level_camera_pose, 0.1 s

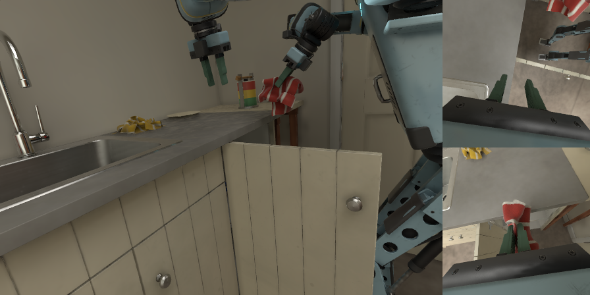R 204 22 839, -55 75 37, 55 0 84, 7. L -10 -9 697, 12 98 17, 80 0 -60, 38. Base. Camera 1064, -3 26 96, 99 12 0
R551505460445575537555500584007 L497498424512598517580500440038 B500500500

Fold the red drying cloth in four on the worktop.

R551505460445575537555500584005 B521498498
